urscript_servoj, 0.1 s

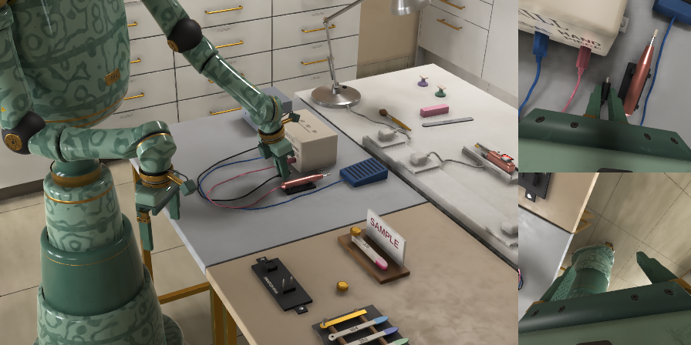R joints 4 0 -6 95 42 -122 48, 358 -205 159, 0 0 -100, 0 -100 0, 110. L joints 25 14 -29 42 28 -63 85, 446 316 30, 16 20 -97, 77 -64 0, 14. Torso joints 563. Base. Camera 1019 -1300 1044, -32 80 -51, 93 37 -1
servoj([0.0651, -0.0046, -0.1120, 1.6640, 0.7341, -2.1262, 0.8446]) # right
rq_move(0) # right
servoj([0.4382, 0.2377, -0.5124, 0.7292, 0.4855, -1.1030, 1.4922]) # left
rq_move(224) # left
set_torso([0.563])
set_base([0.000, 0.000, 0.0000])

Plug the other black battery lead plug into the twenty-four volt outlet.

servoj([0.3409, 0.2992, -0.4528, 1.0044, 0.5416, -1.3077, 1.5559]) # left
rq_move(254) # left
set_base([0.000, 0.000, -0.0001])
